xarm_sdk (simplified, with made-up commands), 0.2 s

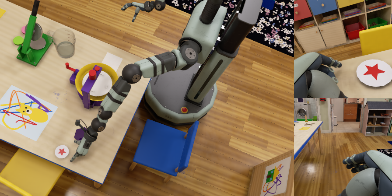R 482 -70 623, 39 65 -65, 89 -44 9, 81, tips 13 -10 103, 18 89 104, 3 90 105, -11 90 102. L 400 791 559, 52 23 -82, 31 -95 -6, 61, tips 11 10 103, 13 -90 104, 5 -36 62, -9 -34 56. Camera 121 1086 2059, 3 -43 -90, -92 -37 14
right.set_servo_cartesian([482.0, -69.9, 623.0, 172.0, -49.1, 69.6])
right.set_gripper_position(850)
right.move_thumb(12.5, -10.3, 103.3)
right.move_index(17.8, 89.0, 104.3)
right.move_middle(3.3, 89.6, 105.3)
right.move_ring(-10.6, 89.9, 102.2)
left.set_servo_cartesian([400.4, 791.4, 559.3, -175.6, -34.2, 15.6])
left.set_gripper_position(641)
left.move_thumb(10.8, 10.4, 103.1)
left.move_index(13.2, -89.5, 103.7)
left.move_middle(5.2, -36.5, 62.0)
left.move_ring(-8.6, -33.9, 55.7)

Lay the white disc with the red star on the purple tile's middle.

right.set_servo_cartesian([481.9, -70.0, 623.2, 172.0, -49.2, 69.6])
left.set_servo_cartesian([413.8, 797.9, 575.9, -176.4, -34.4, 16.1])
left.set_gripper_position(639)
left.move_thumb(12.2, 10.5, 103.1)
left.move_index(13.2, -89.4, 104.0)
left.move_middle(5.2, -36.5, 62.2)
left.move_ring(-8.6, -33.9, 55.8)
